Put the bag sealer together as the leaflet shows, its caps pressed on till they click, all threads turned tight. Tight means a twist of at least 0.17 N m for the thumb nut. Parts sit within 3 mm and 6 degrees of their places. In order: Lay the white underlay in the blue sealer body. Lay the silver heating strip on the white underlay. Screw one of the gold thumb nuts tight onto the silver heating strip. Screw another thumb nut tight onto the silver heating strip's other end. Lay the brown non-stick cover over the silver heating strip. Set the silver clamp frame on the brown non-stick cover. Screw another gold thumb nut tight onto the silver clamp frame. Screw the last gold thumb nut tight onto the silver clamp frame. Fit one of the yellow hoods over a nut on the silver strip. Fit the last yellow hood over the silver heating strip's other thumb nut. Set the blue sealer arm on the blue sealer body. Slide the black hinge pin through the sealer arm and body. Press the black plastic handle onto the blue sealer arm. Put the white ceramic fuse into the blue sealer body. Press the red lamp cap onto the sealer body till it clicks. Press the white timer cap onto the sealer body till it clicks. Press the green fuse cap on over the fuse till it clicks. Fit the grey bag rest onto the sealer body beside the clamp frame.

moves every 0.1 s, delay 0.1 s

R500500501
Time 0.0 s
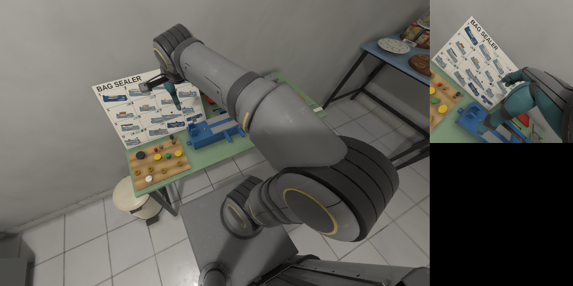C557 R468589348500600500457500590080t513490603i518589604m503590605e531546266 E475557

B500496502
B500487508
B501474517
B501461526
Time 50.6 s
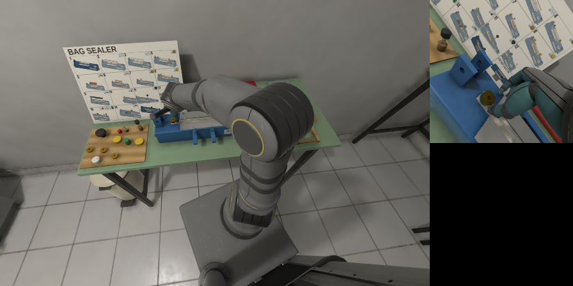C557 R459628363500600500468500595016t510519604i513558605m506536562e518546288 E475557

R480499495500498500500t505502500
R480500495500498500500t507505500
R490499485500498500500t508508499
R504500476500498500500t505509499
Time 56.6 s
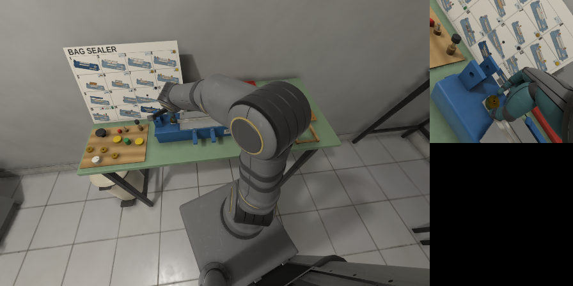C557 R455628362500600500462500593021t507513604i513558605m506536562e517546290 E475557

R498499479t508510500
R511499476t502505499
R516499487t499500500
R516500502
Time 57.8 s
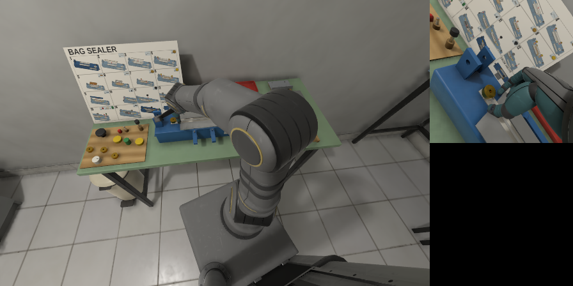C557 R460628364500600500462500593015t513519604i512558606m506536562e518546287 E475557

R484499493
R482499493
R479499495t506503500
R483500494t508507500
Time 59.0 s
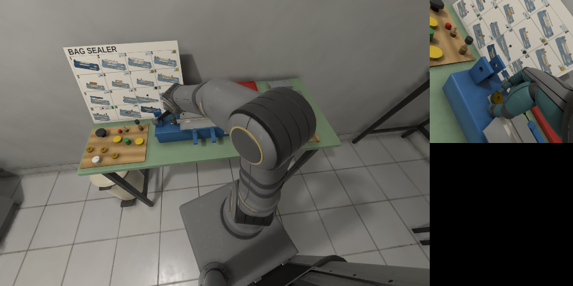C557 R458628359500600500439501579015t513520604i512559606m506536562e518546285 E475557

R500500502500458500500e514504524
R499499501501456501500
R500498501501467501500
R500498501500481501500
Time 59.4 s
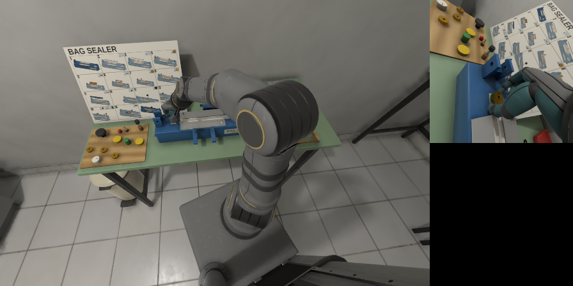C557 R458628360501600500411500546015t513520604i513559605m506536562e523547293 E475557

hold
R500500500
hold
Rt499502500i500499500
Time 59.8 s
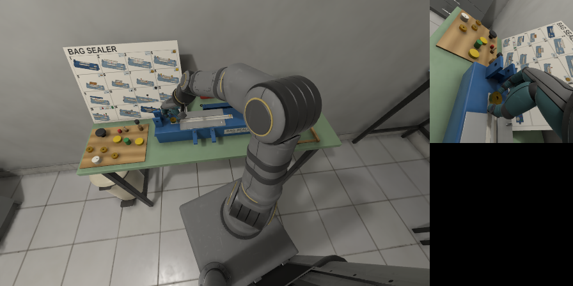C557 R458628360500600500407500537015t513520604i513559605m506536562e523547295 E475557

Rt499504500i500496500
Rt500504500
Rt500504500
Rt500499500i501500500
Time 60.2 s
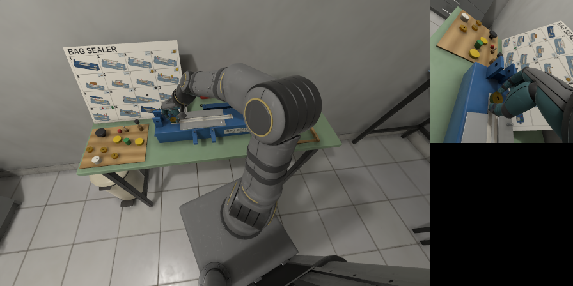C557 R458628360500600500407500537010t513524604i513556605m506536562e523547295 E475557

Rt501508498i502491498m500500499
Rt502518494i503482494m500500497
Rt503526490i504474490
R500500500500501500500m500500497
R500500501500510500500m500500497
R500500501500522500500
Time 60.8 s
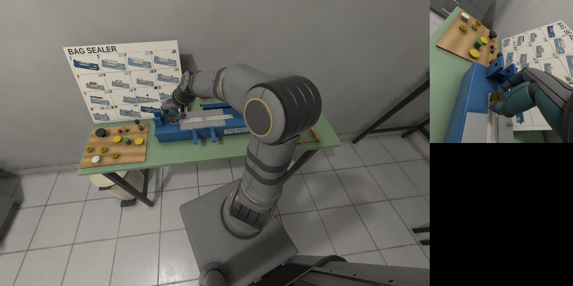C557 R458628360500600500409500542008t513525604i513555605m506536558e523547294 E475557

R501500500500531500500m500500497
R501500500500534500500t503525490
R501500500500535500500
R501500500500535500500m500500498
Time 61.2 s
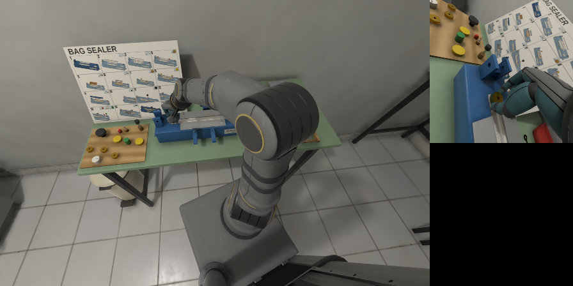C557 R458628360500600500433500574007t509526604i513555605m506536556e519546286 E475557

R501500500500535500500
R501500501500534500500t508524491m500501498
R501499501500525500500
R502499501t510524490
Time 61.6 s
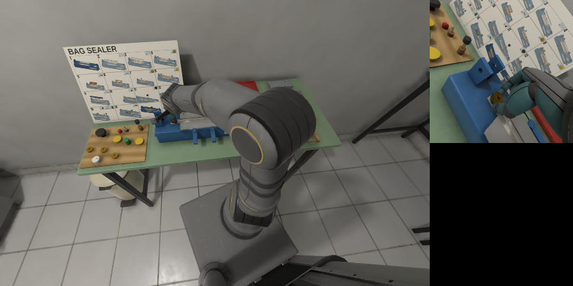C557 R457628360500600500463500593007t507526603i513554605m506537553e517546285 E475557

hold
Rt511524490m500501499
hold
R501500501500502500500t512527488i505474488
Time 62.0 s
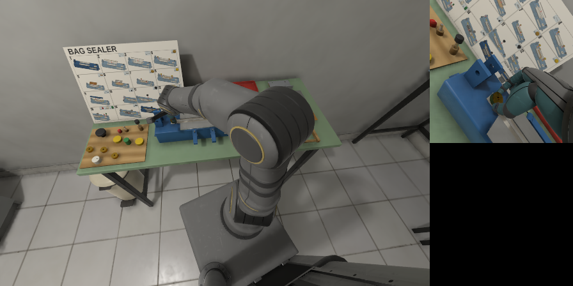C557 R458628360500600500465500594008t508526603i513555605m506538553e517546285 E475557

R501500500500509500500t512530486i505471486
R501500500500518499500t512531485i506471485
R501500500500517499500
R501500501500511500500
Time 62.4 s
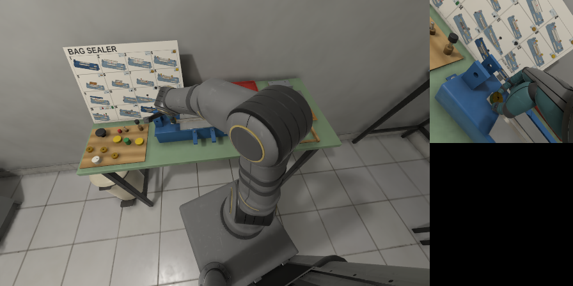C557 R458628360500600500479500598008t509526604i513554605m506538552e517546286 E475557

Rt512531485
hold
hold
R501499500500510500500t513533483i506470485
R501499500500518500500t513534482i506469484
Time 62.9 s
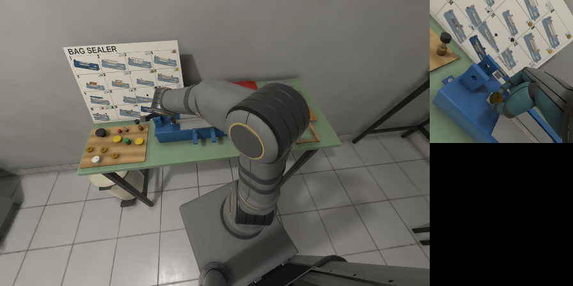C557 R458628360500600500483500599008t509526604i513554605m506538552e517546287 E475557

R501499500500518500500t513535481
Ri506468483
hold
hold
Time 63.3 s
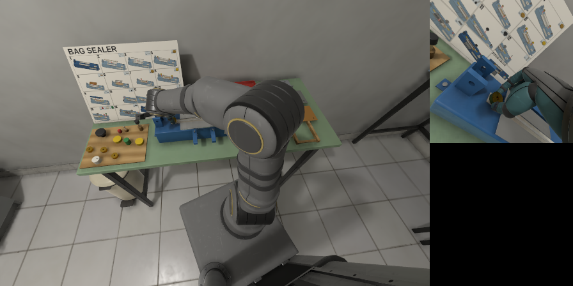C557 R458628360500600500499500600008t509526604i514554605m506538552e516546289 E475557

R500500500500501500500t511527488i504475488
Rt504510497i501491497
Rt500499500i500501500
Rt500499500i501501500
Rt501498500i500501500
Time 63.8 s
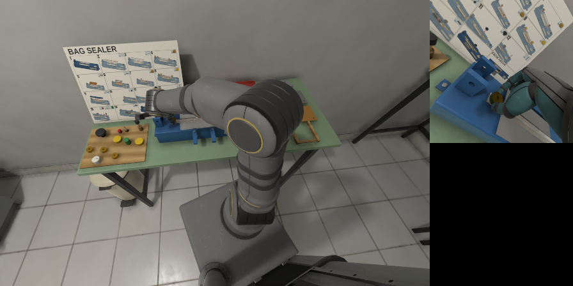C557 R458628360500600500499500600011t508524604i514557605m506538552e516546289 E475557

Rt501498500i500501500
R501499501t502493500i500505500m500499501
Rt502492500i499508500m500499505
Rt503494500m500498506
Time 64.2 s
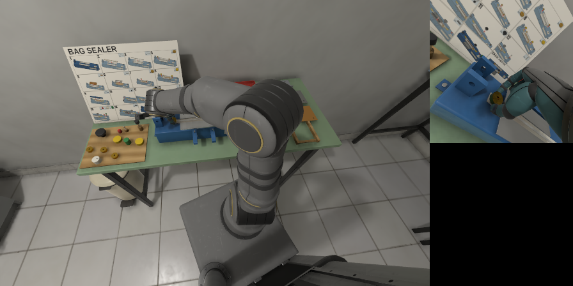C557 R458628360500600500499500600016t510520604i514560605m506538553e516546289 E475557

Ri499502500m500499506
Ri500499500m500500505
Rt501500501i500498500
Rm500500503
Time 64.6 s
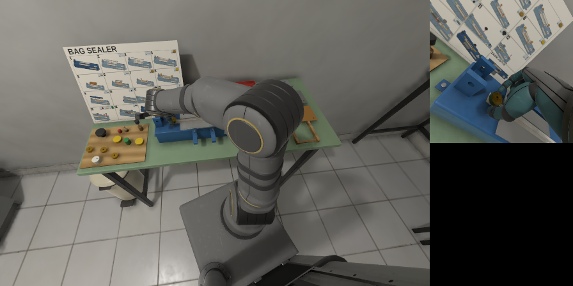C557 R458628360500600500499500600021t512516604i513563605m506537561e516546289 E475557

hold
hold
R500491500t500497500i499503500
R499480499t500496500i499504500
R494464497i500504500
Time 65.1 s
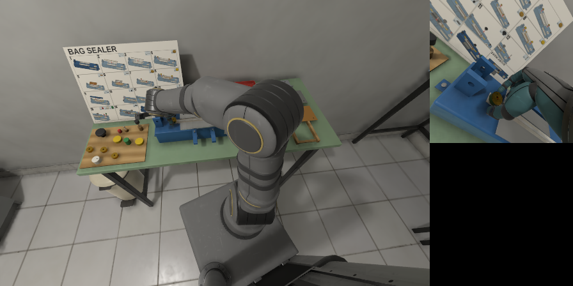C557 R458625360500600500499500600024t512514605i512565605m506536562e516546288 E475557

R486456493
R472461485500499500500
R459475478
R449491472
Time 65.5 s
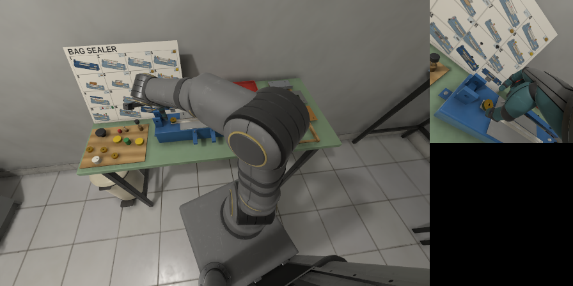C557 R449612355500600500499500600026t512512605i513567605m506536562e515546285 E475557

R446501471
R447511471500499500500
R449520473
R452529474e466521534
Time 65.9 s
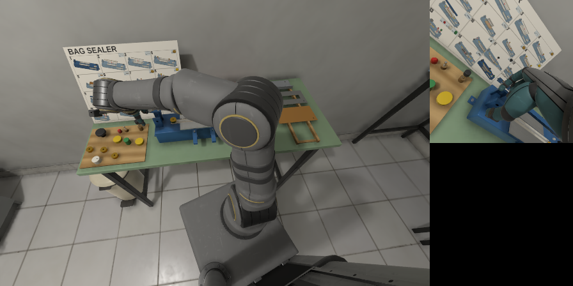C557 R433614346500600500498500600027t512512605i513567605m506536562e508550297 E475557

R454534475499499500500
R455537476
R456538476
R457537476500499501500
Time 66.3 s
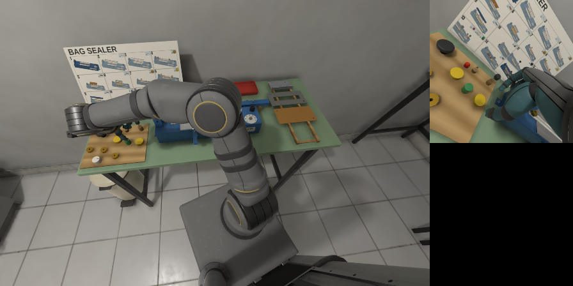C557 R415627336501600499497501600027t512512605i513567605m506536562e494559306 E475557

R460535478
R468528482
R477520487
R488510493
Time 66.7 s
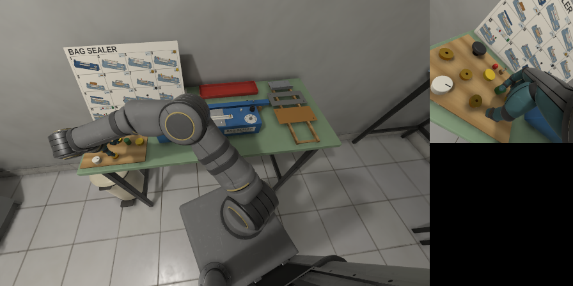C557 R404637330501600500497501600027t512512605i513567605m506536562e482569306 E475557

hold
R500500501501499500500
hold
hold
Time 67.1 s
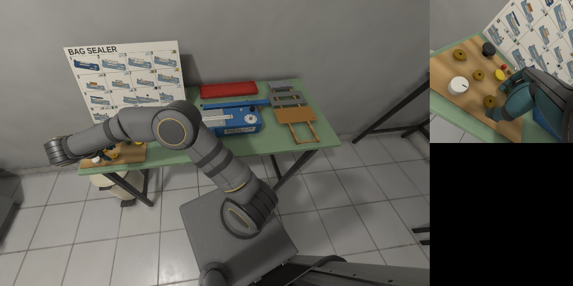C557 R401639329500600500496500600027t512512605i513567605m506536562e481570306 E475557

R501506500t501504500i500498500
R501513500t501506500i500495500
R501517500499500500500t500506500
R501515500t500505500i500495500
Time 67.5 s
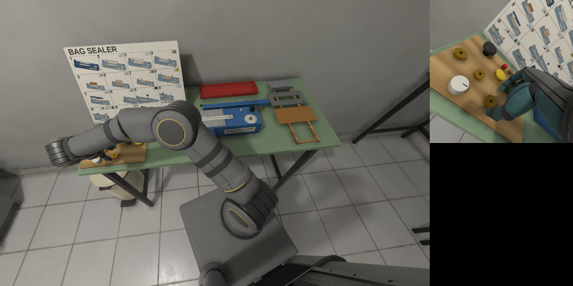C557 R401642328501600500496500600020t513517605i513563605m506536562e480571306 E475557

R501509501t500504500i500496500
Rt500504500i500496500
Rt500504500i500496500
Rt500505500i500496500
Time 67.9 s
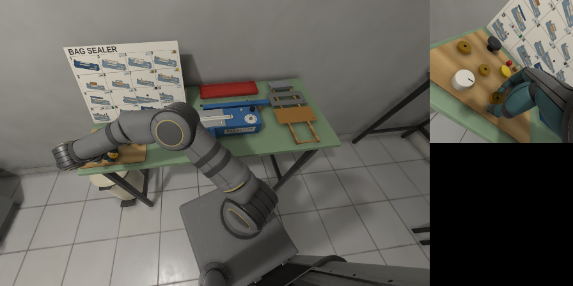C557 R401645328501600500496500600014t513521605i513559605m506536562e479572306 E475557

Rt500505500i500496500
Rt500500499i500498500
Rt500504499i500497499
R501498500t500508498i501493498m500500498
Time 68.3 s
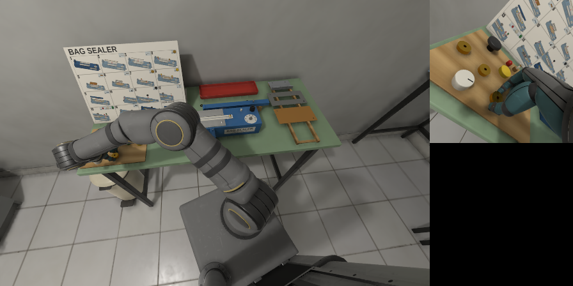C557 R401645329500600500496500600011t513523605i513557605m506536562e479572307 E475557

R502490501500499500500t501511497i502490497m500500497e505497502
R506480502500497500500i501490498e511490502
R519469507500493500500t501510497m500500497e527477503
R533462511500489501500m500500497
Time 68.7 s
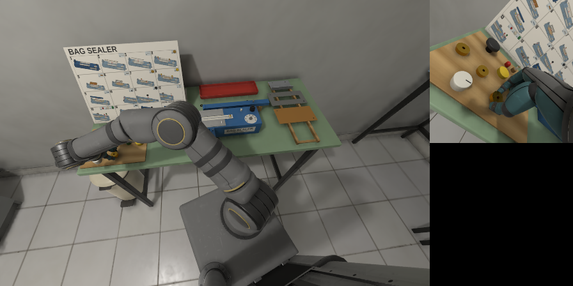C557 R403641329500600500494500600009t513525604i513556605m506536560e483568307 E475557

R544459515500487500500i501490497
R549459517500486500500m500500497
R551461517499485499500
R552461518499485500500
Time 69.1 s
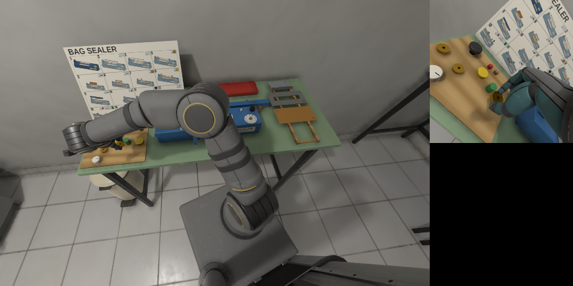C557 R419626335500600500476500597009t513524604i512556605m506536556e502554303 E475557

R553463517499485499500m500500498
R554467518499485499500
R556475519500485499500
R558481521500485500500m500501499
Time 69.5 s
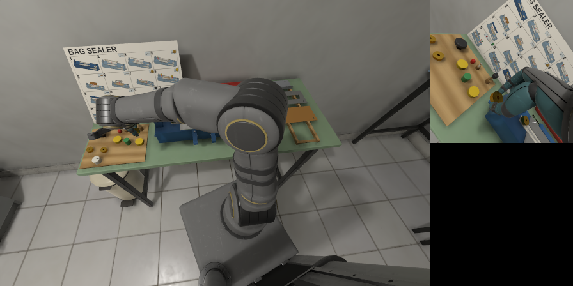C557 R438615340501600499459502591009t513524604i512556605m506536554e515545279 E475557

R560488522501485501500
R561494522500485501500
R562501522500485500500
R562506522500485499500
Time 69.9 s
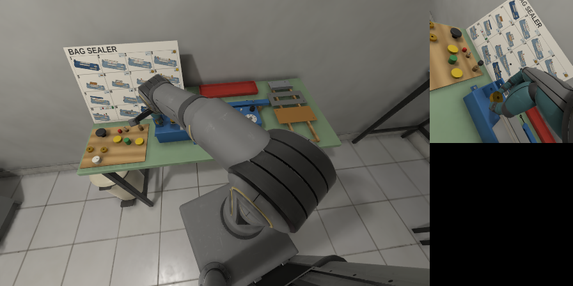C557 R458612348500600500443500582009t513524604i512556605m506537553e519546266 E475557

R562509522500485499500
R562510522500485499500
R562511521500485499500
R562512521500484499500
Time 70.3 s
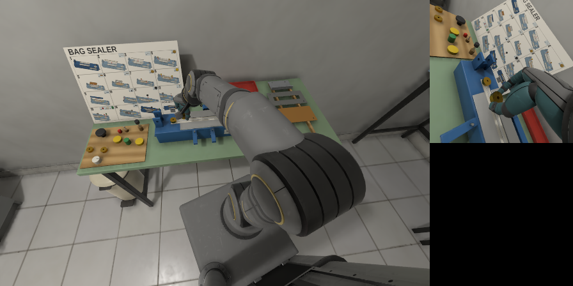C557 R480615355500600500429500571009t513524604i512556605m506537553e524545268 E475557

R562512521500484499500
R562512522500485499500
R560514521500485499500
R557515520500486499500
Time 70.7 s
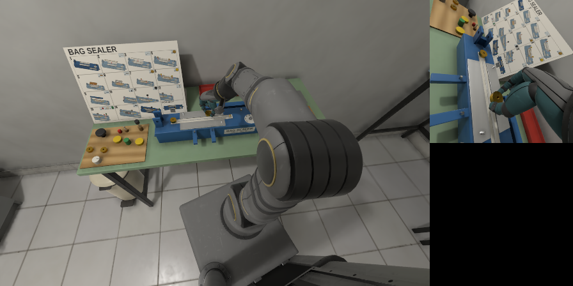C557 R498619361500600500419500558009t513524604i512556605m506537553e524545277 E475557

R546514516500488500500
R533510512500492500500
R518506506
R507502503501498499500
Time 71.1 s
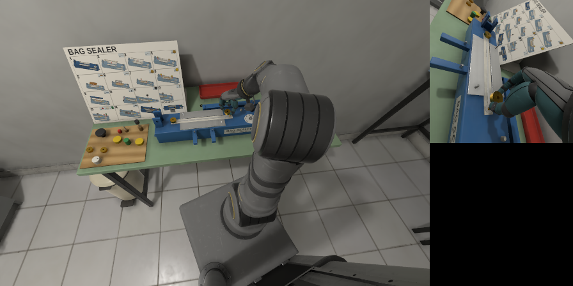C557 R514624367500600500412500547009t513524604i512556605m506537553e524546287 E475557

hold
hold
R500500500
hold
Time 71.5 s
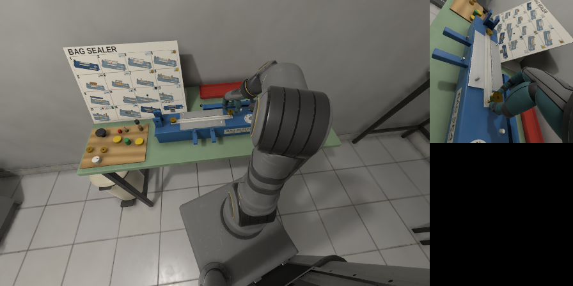C557 R515624367501600501411500546009t513524604i512556605m506537553e524546287 E475557

R501503500500500501500
R501506500500500502500
R501507500
R500506500
R499503501
